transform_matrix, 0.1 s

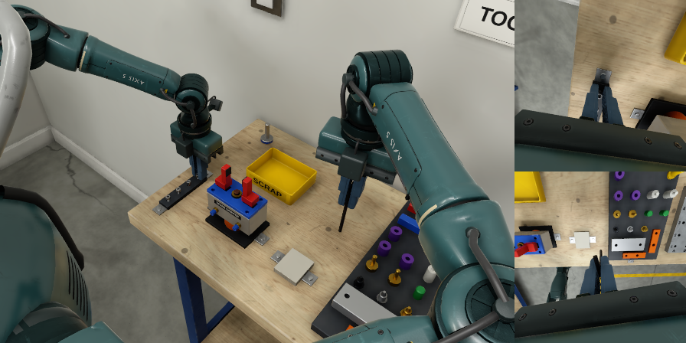R 496 -196 223, -2 0 -100, 20 -98 0, 4. L 523 172 26, 0 0 -100, 0 -100 0, 8. Base. Camera 57 -368 707, 56 45 -69, 64 -77 2
right matrix: 0.979 0.202 -0.018 0.496 0.202 -0.979 -0.003 -0.196 -0.018 -0.001 -1.000 0.223; gripper: 0.004
left matrix: 1.000 -0.001 -0.005 0.523 -0.001 -1.000 0.004 0.172 -0.005 -0.004 -1.000 0.026; gripper: 0.008
base: 0.000 0.000 0.000

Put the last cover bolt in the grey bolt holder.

right matrix: 0.979 0.202 -0.019 0.496 0.202 -0.979 -0.003 -0.196 -0.019 -0.001 -1.000 0.223; gripper: 0.000
left matrix: 1.000 -0.001 -0.011 0.524 -0.001 -1.000 0.010 0.172 -0.011 -0.010 -1.000 0.025; gripper: 0.020
